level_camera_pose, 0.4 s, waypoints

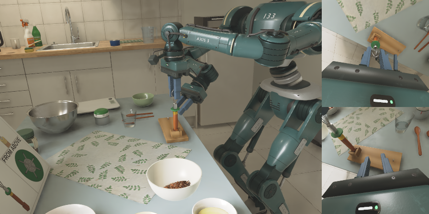R 48 381 1005, -67 57 -47, -58 -1 82, 32. L 34 280 893, 0 100 0, -43 0 90, 24. Base. Camera 450, -2 34 94, 100 5 0
R512595501433557453442499582032 L509570473500600500457500590024 B500500500

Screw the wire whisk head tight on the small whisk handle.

L508570473500600500540500591021
